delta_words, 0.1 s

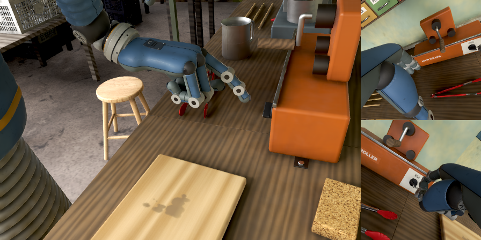R 17 391 597, 35 93 -14, 86 -38 -35, 0, tips 56 124 151, 50 172 195, 9 64 103, -18 60 95. L -10 194 875, 0 100 0, -100 0 2, 154, tips 26 17 196, 37 -167 198, 7 -168 200, -22 -169 194. Camera 461, -5 57 82, 100 9 0

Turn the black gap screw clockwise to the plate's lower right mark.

R left 27 up 19 away 9 tipaway 0t500501500i500503499m500500500r500500500 L right 0 tipaway 0
